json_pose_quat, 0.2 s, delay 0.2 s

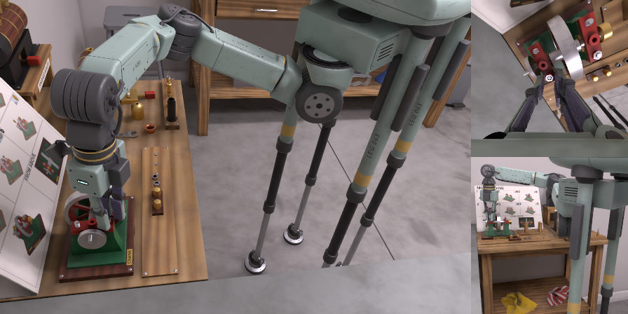R 775 -26 119, 0 0 -100, -86 -51 0, 18. Base. Camera 955 425 666, -56 -51 -65, -73 68 9
{"arm": {"position": [0.775, -0.026, 0.119], "rotation": [0.000, -0.868, 0.497, 0.000], "gripper": 0.018}, "base": [0.000, 0.000, 0.000]}

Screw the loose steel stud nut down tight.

{"arm": {"position": [0.773, -0.028, 0.119], "rotation": [0.001, -0.954, 0.301, 0.001], "gripper": 0.010}}
